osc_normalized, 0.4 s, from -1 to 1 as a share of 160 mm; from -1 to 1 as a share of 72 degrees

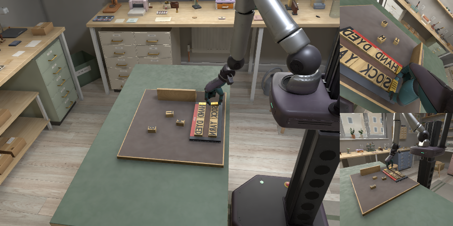R 383 -151 56, -12 1 -99, 99 1 -12, 19, tips 16 23 124, 16 68 126, 7 45 63, -10 43 56, -22 42 51. Base. Camera 336 1000 901, 18 -77 -62, -98 -18 -7

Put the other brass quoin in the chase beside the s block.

[-0.023, -0.004, -0.026, 0.000, -0.075, 0.001, 0.93, 0.000, 0.000, 0.000, 0.000, 0.000, 0.000, 0.000, 0.000, 0.000, 0.000, 0.000, 0.000, 0.000, 0.000, 0.000, 0.000, 0.000, 0.000]
